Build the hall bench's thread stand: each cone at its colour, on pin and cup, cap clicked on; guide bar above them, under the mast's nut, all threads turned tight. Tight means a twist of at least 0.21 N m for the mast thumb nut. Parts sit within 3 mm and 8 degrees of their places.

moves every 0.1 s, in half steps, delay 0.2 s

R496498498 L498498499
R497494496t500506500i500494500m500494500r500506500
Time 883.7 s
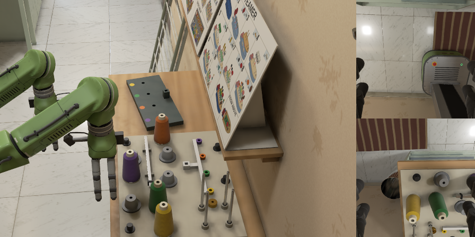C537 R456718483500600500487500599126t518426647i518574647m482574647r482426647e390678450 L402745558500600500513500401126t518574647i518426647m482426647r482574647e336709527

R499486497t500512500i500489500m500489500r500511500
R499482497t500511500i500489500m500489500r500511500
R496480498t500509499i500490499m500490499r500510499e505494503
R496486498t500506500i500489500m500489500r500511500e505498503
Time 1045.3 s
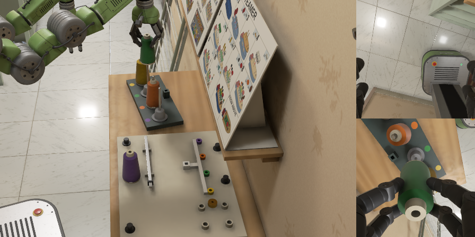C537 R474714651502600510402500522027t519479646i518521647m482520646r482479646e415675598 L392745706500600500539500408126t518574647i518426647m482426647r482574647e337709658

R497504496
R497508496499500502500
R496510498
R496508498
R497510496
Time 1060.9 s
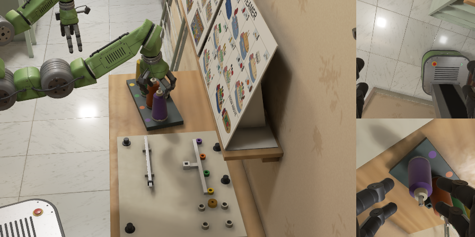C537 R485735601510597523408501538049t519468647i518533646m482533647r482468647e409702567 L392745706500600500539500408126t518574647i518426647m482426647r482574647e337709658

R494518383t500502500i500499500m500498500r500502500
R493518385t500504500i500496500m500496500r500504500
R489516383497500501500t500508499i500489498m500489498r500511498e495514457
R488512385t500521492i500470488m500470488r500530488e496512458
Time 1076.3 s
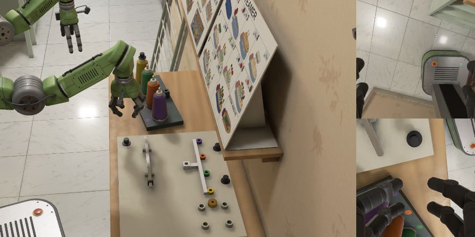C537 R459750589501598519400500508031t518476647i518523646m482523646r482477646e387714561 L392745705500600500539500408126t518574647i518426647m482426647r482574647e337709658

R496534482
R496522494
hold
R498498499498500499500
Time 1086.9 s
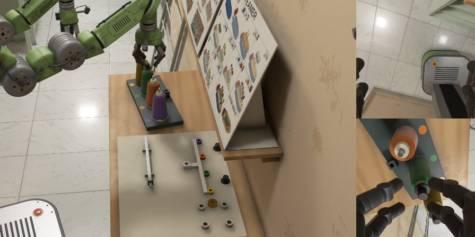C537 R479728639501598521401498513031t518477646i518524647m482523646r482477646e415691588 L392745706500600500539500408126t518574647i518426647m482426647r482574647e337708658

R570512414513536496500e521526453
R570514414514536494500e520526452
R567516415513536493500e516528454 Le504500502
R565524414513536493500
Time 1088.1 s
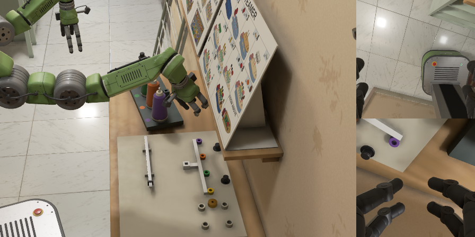C537 R520744587538587533436499577031t518477646i518524647m482523646r482477646e421707560 L392745705500600500539500408126t518574647i518426647m482426647r482574647e337709658

R558534442503526490500
R544538462502520492500
R530538481500512496500
R516534495499506497500
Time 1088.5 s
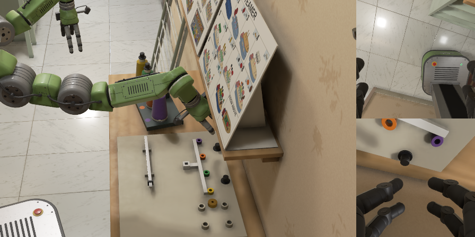C537 R533751575548583527452499588031t518477646i518524647m482523646r482477646e426707556 L392745705500600500539500408126t518574647i518426647m482426647r482574647e337709658

R506520501
hold
hold
hold
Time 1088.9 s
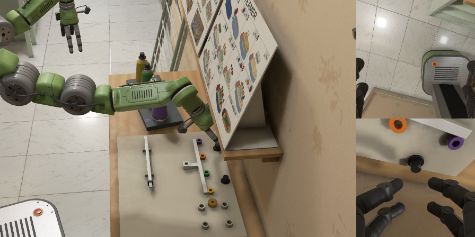C537 R535756574549583526454500589031t518477646i518524647m482523646r482477646e427707556 L392745705500600500539500408126t518574647i518426647m482426647r482574647e337709658

hold
hold
R498498504
R497498505
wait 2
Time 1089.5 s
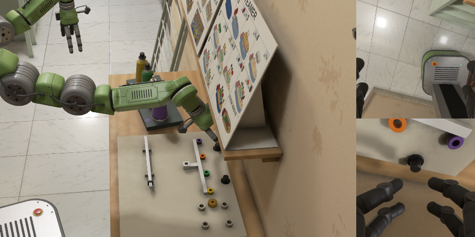C537 R535756574549583526454500589031t518477646i518524647m482523646r482477646e427707556 L392745705500600500539500408126t518574647i518426647m482426647r482574647e337709658

hold
R502514501
R508530502501500498500
R513542504
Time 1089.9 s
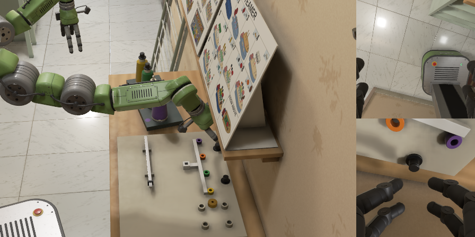C537 R536757575549583526454500589031t518477646i518524647m482523646r482477646e427707557 L392745705500600500539500408126t518574647i518426647m482426647r482574647e337709658

R513544506
R508534506
R504524504
R502512501
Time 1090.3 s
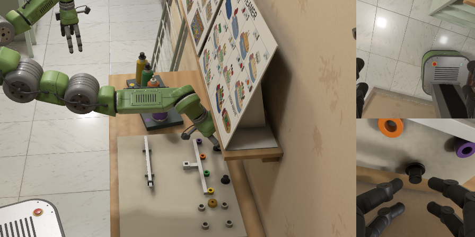C537 R539766576550583526454500589031t518477646i518524647m482523646r482477646e430706557 L392745705500600500539500408126t518574647i518426647m482426647r482574647e337709658

hold
hold
R496498500t500502500i500497500m500498500r500502500
Rt500508500i500491500m500492500r500507500
Rt500512500i500488500m500488500r500511500
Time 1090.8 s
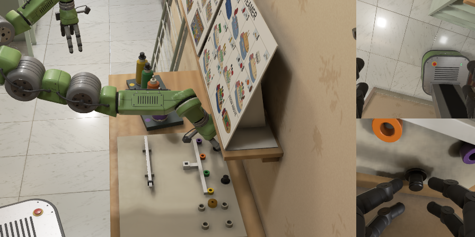C537 R539768576550583526454500589031t518477646i518524647m482523646r482477646e431706557 L392745705500600500539500408126t518574647i518426647m482426647r482574647e337709658

Rt500510500i500490500r500511501
Rt500503499i500494498m500495498r500505499
Rt500505497i500489495m500493496r500507496
Rt500510495i500483492m500488494r500511494
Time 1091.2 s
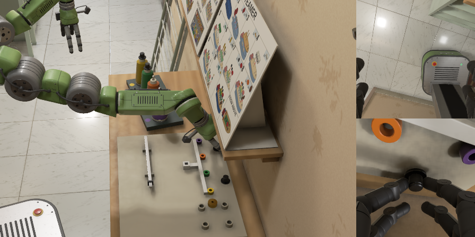C537 R539768576550583526454500589015t518486647i518516648m482513646r482487647e431706557 L392745705500600500539500408126t518574647i518426647m482426647r482574647e337709658

hold
Rt500512496i500482493m500492497r500508497
hold
hold
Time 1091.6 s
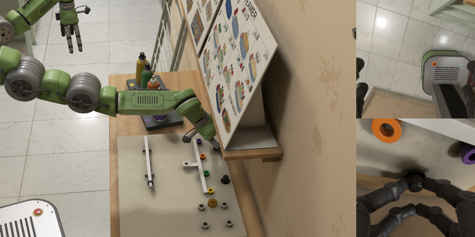C537 R539768576550583526454500589013t518486646i518515647m482506643r482493643e431706557 L392745705500600500539500408126t518574647i518426647m482426647r482574647e337709658

hold
R497482501
R494464504
R481448511
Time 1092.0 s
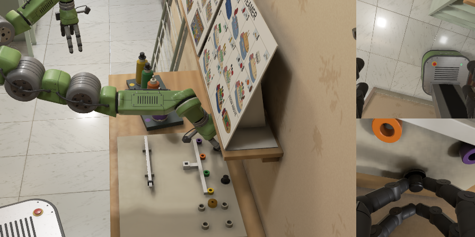C537 R539767576550583526454500589013t518486646i518515647m482506643r482494643e431706557 L392745705500600500539500408126t518574647i518426647m482426647r482574647e337709658

R462444521
R446442540
R436442557
R430444568
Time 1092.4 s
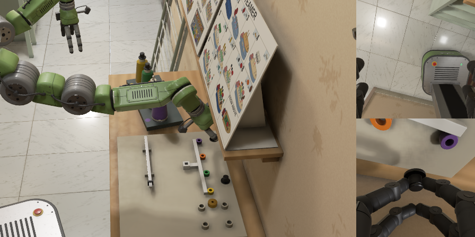C537 R533756580550582526454500589012t518486647i518515647m482506643r482494643e424710559 L392745705500600500539500408126t518574647i518426647m482426647r482574647e337709658

R430446572
R432448573
R432450573
R431450575
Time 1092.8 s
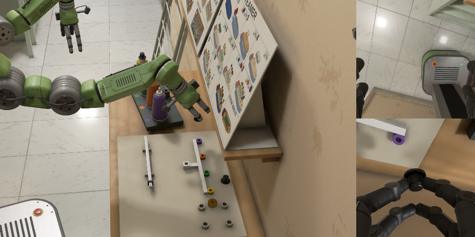C537 R519745594551582526454500589012t518486647i518515647m482506643r482494643e414713565 L392745705500600500539500408126t518574647i518426647m482426647r482574647e337709658

R429450574
R429450574
R430450572
R432450573
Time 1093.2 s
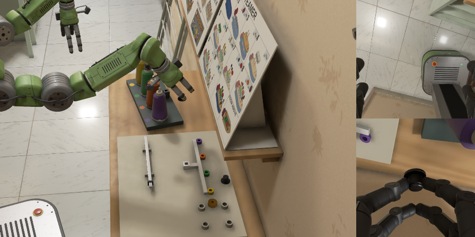C537 R505735610551582526454500589012t518486647i518515647m482506643r482494643e406714570 L392745705500600500539500408126t518574647i518426647m482426647r482574647e337709658

R429452574
R431456571
R436464564499498502500
R449482553
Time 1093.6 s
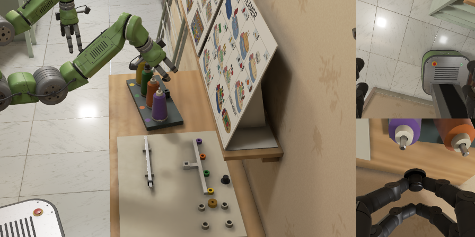C537 R491725624551582526454500589012t518486647i518515647m482506643r482494643e400711576 L392745706500600500539500408126t518574647i518426647m482426647r482574647e337709658

R463502538
R479518521
R489524508
R496518500
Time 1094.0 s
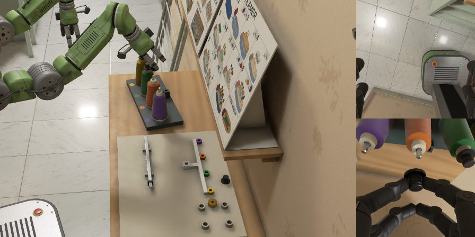C537 R483725633550583526454501589012t518486647i518514647m482506643r482494643e396711579 L392745706500600500539500408126t518574647i518426647m482426647r482574647e337709658

R496506498
hold
hold
hold
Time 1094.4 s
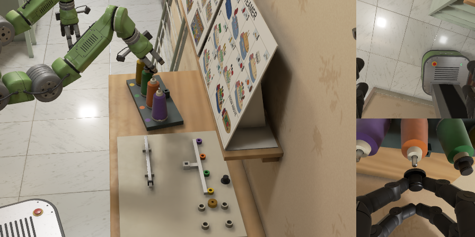C537 R482727633550583526454500589012t518486647i518514647m482506643r482494643e395713579 L392745706500600500539500408126t518574647i518426647m482426647r482574647e337709658

hold
hold
R500500496
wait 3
R497500496504500497500
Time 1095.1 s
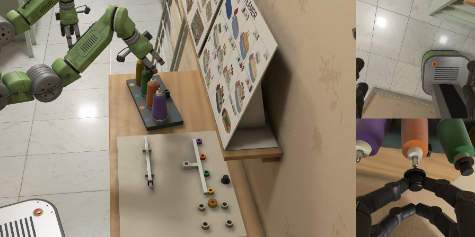C537 R483727633550583526454500589012t518486647i518514647m482506643r482494643e395713579 L392745706500600500539500408126t518574647i518426647m482426647r482574647e337709658

R497504496506500496500
R497508496508500497500
R497508496508500497500
R497508496508500497500
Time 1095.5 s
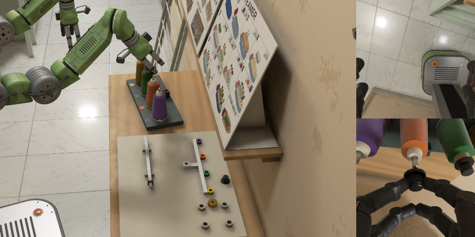C537 R482728633551581529454498589012t518486647i518514647m482506643r482494643e394714577 L392745706500600500539500408126t518574647i518426647m482426647r482574647e337709658

R497508496508500497500
R497508496
R496510498
R498514499
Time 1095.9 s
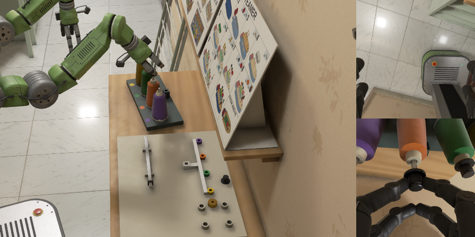C537 R482730633552579533453494588012t518486647i518514647m482506643r482494643e392717575 L392745706500600500539500408126t518574647i518426647m482426647r482574647e337709658

R498514499
R498510499
hold
hold
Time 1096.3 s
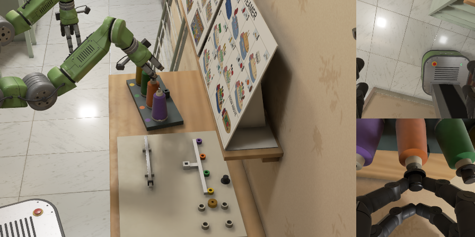C537 R482733633552579533454494588012t518486647i518514647m482506643r482494643e391718575 L392745706500600500539500408126t518574647i518426647m482426647r482574647e337709658

hold
R499506497i499482492
R497514496
R497520496
R499520497
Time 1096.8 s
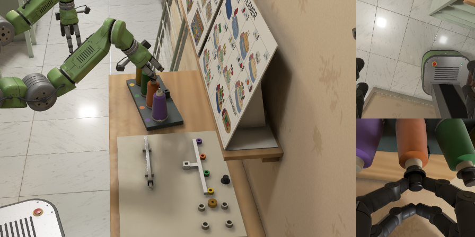C537 R482735633552579533454494588012t518486647i518514647m482506643r482494643e391719574 L392745706500600500539500408126t518574647i518426647m482426647r482574647e337709658

R499526497i499483492
R499532497i499483493
R499532497
R500528496
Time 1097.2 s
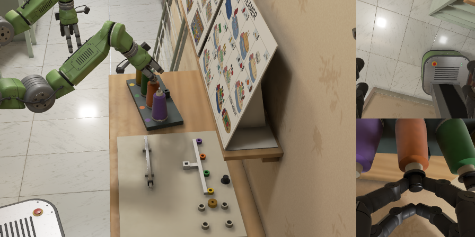C537 R482736633553578533454494588012t518486647i518515646m482506643r482494643e391720574 L392745705500600500539500408126t518574647i518426647m482426647r482574647e337709658

R500514496
R502498496t501508497i500487496m500495498r500505498
R501496498t500503499i500495499m500498499r500502499
Rt500499500i500501500m500501500r500499500
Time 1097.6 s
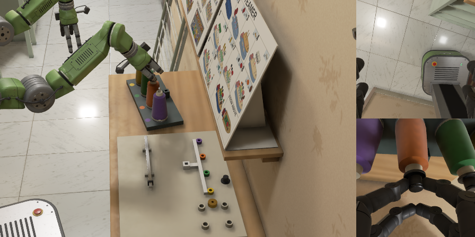C537 R482735632552579533454494588013t518486647i518515646m482506643r482494643e391719574 L392745706500600500539500408126t518574647i518426647m482426647r482574647e337709658

Rm500501500r500499500
Rt500498500i500502500m500502500r500498500
Rt500498500i500502500m500502500r500498500
Rt500494500i500505500m500508501r500493501
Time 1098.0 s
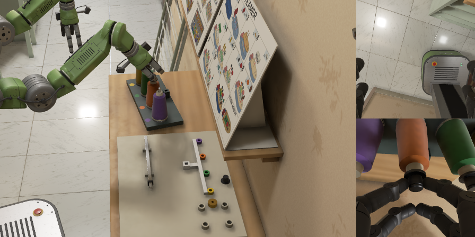C537 R482735632552579533454494588017t518484647i518517647m482507643r482492643e391719574 L392745706500600500539500408126t518574647i518426647m482426647r482574647e337709658

R501498498t500493500i500507500m500512502r500489502
Ri500505500m500512503r500488503
Rm500509502r500491502
hold
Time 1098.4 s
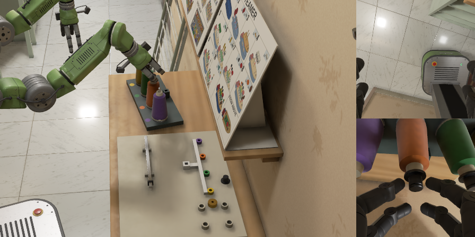C537 R482735632552579533453494588029t518477647i518523647m482518645r482482645e391719574 L392745706500600500539500408126t518574647i518426647m482426647r482574647e337709658

Rm500503501
hold
hold
R516494508r500499500
R532488516
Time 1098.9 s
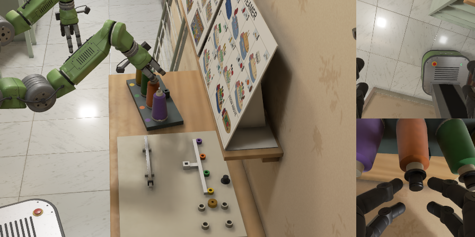C537 R482735632552579533454494588031t518477647i518523647m482523647r482478646e391719574 L392745706500600500539500408126t518574647i518426647m482426647r482574647e337709658

R547482517
R552486508500502500500
R553490484500506500500
R549500455500508500500
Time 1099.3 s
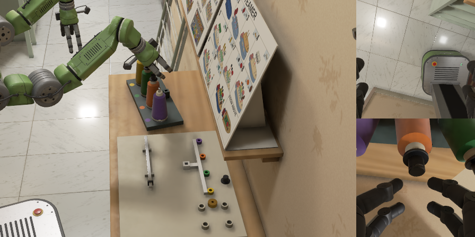C537 R491733636552579532454494589031t518477647i518523647m482523647r482477646e399715578 L392745706500600500539500408126t518574647i518426647m482426647r482574647e337709658

R547508425498512499500
R545514406498514499500
R546514395498516499500
R544516394497516501500
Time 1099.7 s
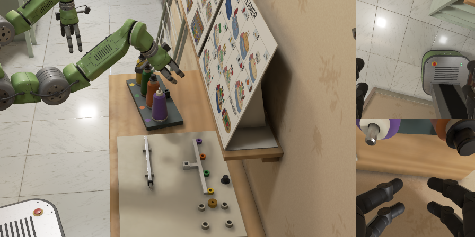C537 R502734622554580527461495592031t518477647i518523647m482523647r482477646e403714575 L392745706500600500539500408126t518574647i518426647m482426647r482574647e337709658

R542518394497516501500
R542518394497516501500
R542516394497516501500e522506469 Le502498501
R539514394497518501500
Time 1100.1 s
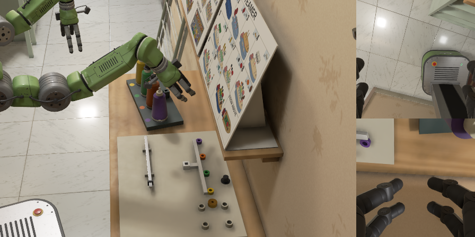C537 R511738600556580520471496596031t518477647i518523647m482523647r482477646e406714568 L392745705500600500539500408126t518574647i518426647m482426647r482574647e337709658

R539514394497516501500
R540514393497516501500
R542514394497516501500
R541516395497518501500
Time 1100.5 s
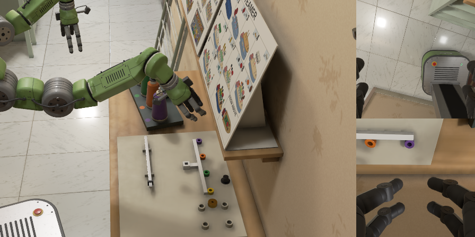C537 R520741578557581513482497598031t518477647i518523647m482523647r482477646e411714561 L392745705500600500539500408126t518574647i518426647m482426647r482574647e337709658

R541514395497516501500
R542514394497516501500
R543518396497516501500
R543522401497516501500
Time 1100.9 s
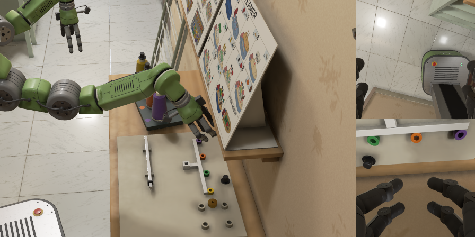C537 R529745556556582505494498600031t518477647i518523647m482523647r482477646e419711554 L392745705500600500539500408126t518574647i518426647m482426647r482574647e337709658

R538528416498514499500
R531534437498510499500
R521538463498506499500
R513534484498504499500
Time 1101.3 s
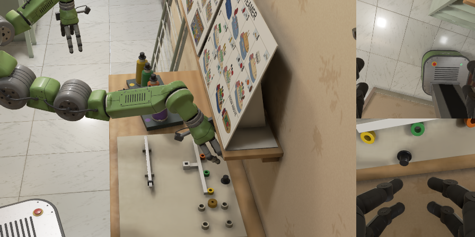C537 R538752538556583499503499600031t518477647i518523647m482523647r482477646e426706547 L392745705500600500539500408126t518574647i518426647m482426647r482574647e337709658

R504522496
hold
hold
hold
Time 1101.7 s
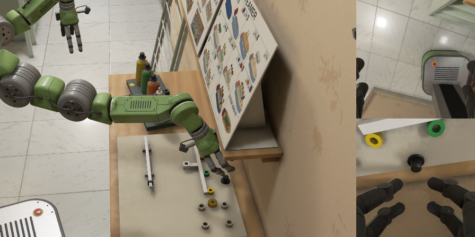C537 R540757535556583498505500600031t518477647i518523647m482523647r482477646e428705546 L392745705500600500539500408126t518574647i518426647m482426647r482574647e337709658

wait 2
R496498503
hold
R496498503
hold
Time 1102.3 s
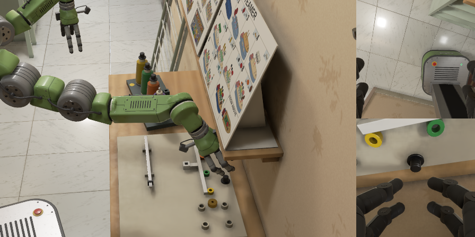C537 R540757536556583497505500600031t518477647i518523647m482523647r482477646e428705547 L392745705500600500539500408126t518574647i518426647m482426647r482574647e337709658

hold
hold
R503512499
R509528500
R513540500
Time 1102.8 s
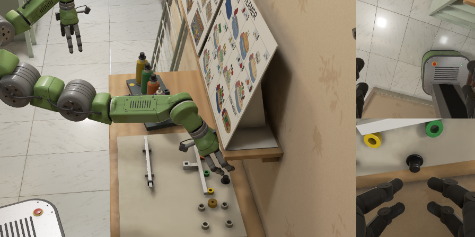C537 R540757536556583497505500600031t518477647i518523647m482523647r482477646e428705547 L392745705500600500539500408126t518574647i518426647m482426647r482574647e337709658

R513540500
R510534498
R507524499
R502512501
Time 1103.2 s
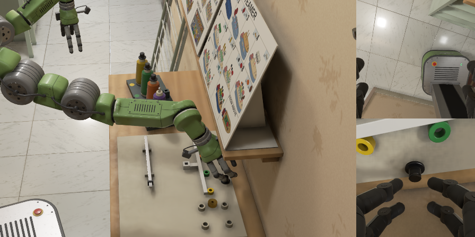C537 R543765536556583498505500600031t518477647i518523647m482523647r482477646e432703546 L392745705500600500539500408126t518574647i518426647m482426647r482574647e337709658

hold
hold
Rt501503500i500497500m500497500r500502501
Rt501509500i500491500m500491500r500508501
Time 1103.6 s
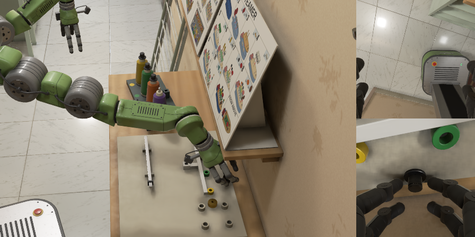C537 R544768536556583497505500600031t518477647i518523647m482523647r482477646e433702546 L392745705500600500539500408126t518574647i518426647m482426647r482574647e337709658

Rt500512500i500488500m500488500r500512500
Rt500503499i500497499m500496499r500504499
Rt500506498i500491497m500491497r500509497
Rt500509495i500485493m500488494r500512494
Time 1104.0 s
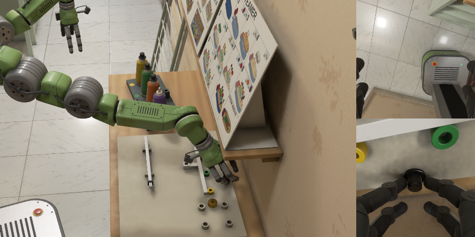C537 R544768536556583497505500600015t518485647i518516647m482515647r482485647e433702546 L392745705500600500539500408126t518574647i518426647m482426647r482574647e337709658

Rt500512495i500483493m500485493r500515493
Rm500490496r500510496
Ri500482493
hold
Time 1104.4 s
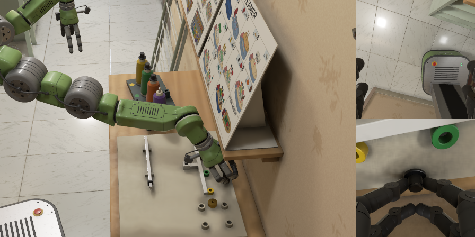C537 R544768536556583497505500600013t518486646i518516646m482506642r482494643e433702546 L392745705500600500539500408126t518574647i518426647m482426647r482574647e337709658

hold
R496478500
R494458504
R484444514
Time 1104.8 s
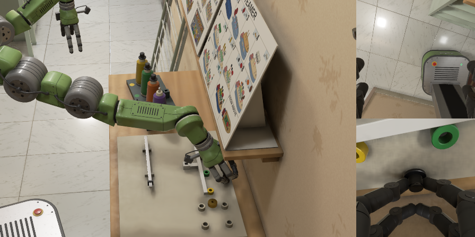C537 R544768536556583498505500600013t518486646i518515647m482506643r482494643e433702546 L392745705500600500539500408126t518574647i518426647m482426647r482574647e337709658

R474440530
R459440551
R448444568
R440450580
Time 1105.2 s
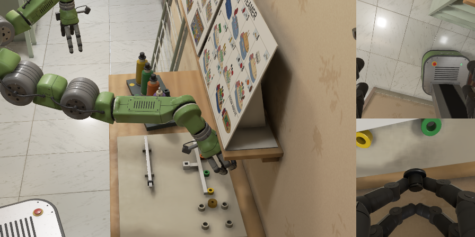C537 R541757539556583497505500600012t518486646i518515647m482506643r482494643e427706549 L392745705500600500539500408126t518574647i518426647m482426647r482574647e337709658

R439452586
R439456586
R437458585
R436458587501498503500
